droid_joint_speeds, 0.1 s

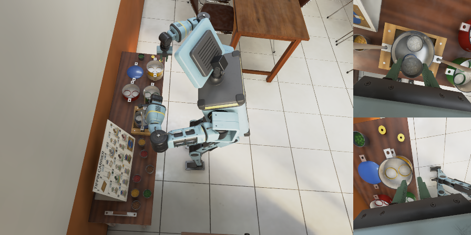R joints 125 80 -106 121 89 -85 -54, 393 -399 176, 0 0 -100, -100 -8 0, 28. L joints 108 20 -102 106 66 -78 -89, 472 41 99, 26 1 -97, 0 -100 -1, 51. Torso joints 431. Base. Camera 383 841 1586, -7 -47 -88, -99 -4 10

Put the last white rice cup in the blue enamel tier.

[0.00, -0.01, 0.00, 0.00, 0.00, 0.00, 0.00, 0.75, -0.20, -0.02, -0.12, -0.08, -0.23, 0.13, 0.03, 0.58, 0.000, 0.000, 0.000, 0.00]
